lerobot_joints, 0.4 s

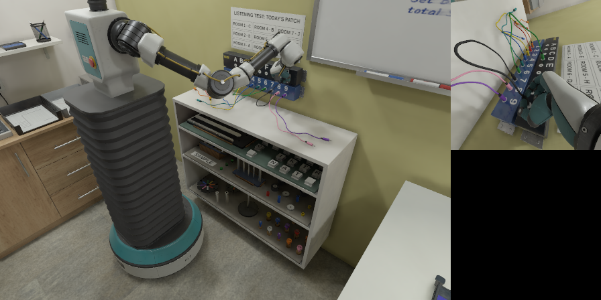R joints 39 44 72 78 -87 -106, 573 -459 1041, 60 -7 -80, 5 100 -5, 1, tips 20 34 107, 19 56 108, 6 45 63, -10 43 56, -22 42 50. Torso joints 413. Base. Camera -527 -1111 1549, 59 56 -58, 67 -74 -3
{"j1.pos": 39.4, "j2.pos": 44.4, "j3.pos": 72.4, "j4.pos": 77.7, "j5.pos": -87.4, "j6.pos": -106.0, "grip.pos": 1, "thumb_x.pos": 20.5, "thumb_y.pos": 34.5, "thumb_z.pos": 107.3, "index_x.pos": 18.5, "index_y.pos": 56.4, "index_z.pos": 108.2, "middle_x.pos": 6.5, "middle_y.pos": 44.8, "middle_z.pos": 62.7, "ring_x.pos": -10.4, "ring_y.pos": 43.3, "ring_z.pos": 56.1, "little_x.pos": -21.9, "little_y.pos": 42.2, "little_z.pos": 50.5, "t1.pos": 412.5, "forward.pos": 0.0, "left.pos": 0.0, "turn_left.pos": 0.0}

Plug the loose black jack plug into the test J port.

{"j1.pos": 41.3, "j2.pos": 43.4, "j3.pos": 70.0, "j4.pos": 76.4, "j5.pos": -87.6, "j6.pos": -107.3, "grip.pos": 0, "thumb_x.pos": 22.6, "thumb_y.pos": 59.6, "thumb_z.pos": 89.4, "index_x.pos": 24.5, "index_y.pos": 34.4, "index_z.pos": 90.1, "middle_x.pos": 6.4, "middle_y.pos": 44.7, "middle_z.pos": 62.7, "ring_x.pos": -10.5, "ring_y.pos": 43.4, "ring_z.pos": 56.2, "little_x.pos": -21.4, "little_y.pos": 42.2, "little_z.pos": 50.4, "t1.pos": 412.6, "forward.pos": 0.1, "left.pos": -0.1, "turn_left.pos": 0.0}
